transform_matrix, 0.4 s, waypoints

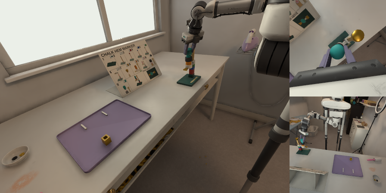R 555 -440 213, 24 -29 -93, -65 -76 7, 38. Base. Camera 368 419 436, 46 -72 -52, -87 -47 -11
matrix: 0.727 -0.645 0.235 0.555 -0.581 -0.760 -0.290 -0.440 0.366 0.074 -0.928 0.213; gripper: 0.038
base: 0.000 0.000 0.000

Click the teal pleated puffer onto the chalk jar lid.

matrix: 0.734 -0.644 0.215 0.555 -0.576 -0.759 -0.305 -0.439 0.360 0.100 -0.928 0.193; gripper: 0.029
